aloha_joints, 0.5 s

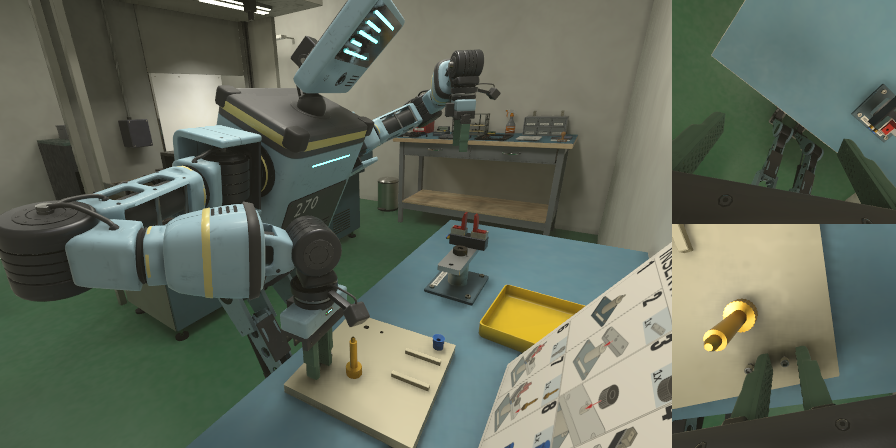R joints 106 82 -91 132 -98 84 51, 353 -360 33, 0 0 -100, 0 -100 0, 24. L joints 145 64 -87 115 -64 111 -102, 389 320 295, 0 1 -100, 38 -93 -1, 110. Torso joints 419. Base. Camera 625 -714 434, -51 79 -34, 85 53 -4
[2.539, 1.113, -1.515, 2.000, -1.120, 1.945, -1.775, 1.00, 1.857, 1.423, -1.586, 2.302, -1.704, 1.465, 0.885, 0.22, 0.419, 0.000, 0.000, 0.000]

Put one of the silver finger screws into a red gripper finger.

[2.538, 1.113, -1.515, 1.999, -1.120, 1.945, -1.775, 1.00, 1.854, 1.422, -1.587, 2.301, -1.706, 1.462, 0.885, 0.18, 0.419, 0.000, 0.000, 0.000]
